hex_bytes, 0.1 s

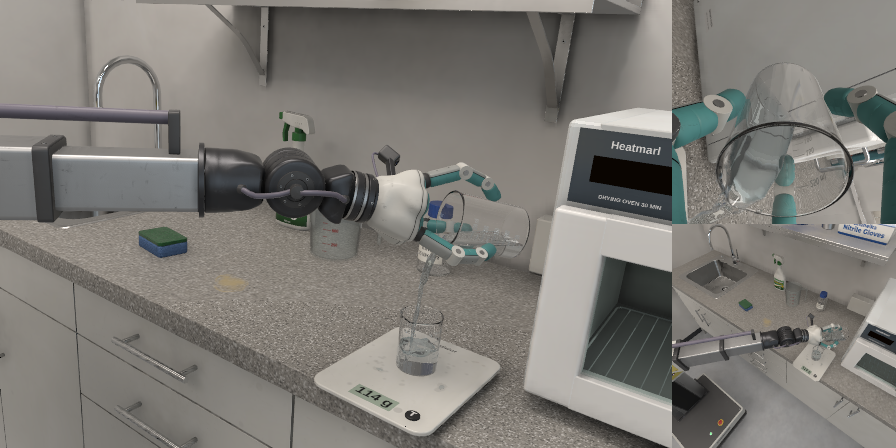R 194 203 717, 96 21 21, 28 -45 -85, 63, tips 0 -39 146, 35 20 146, -34 20 146. Camera 420, 2 29 96, 100 -7 0

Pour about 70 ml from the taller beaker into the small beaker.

7A47CB8078337A0804A93800800800800800800800800800
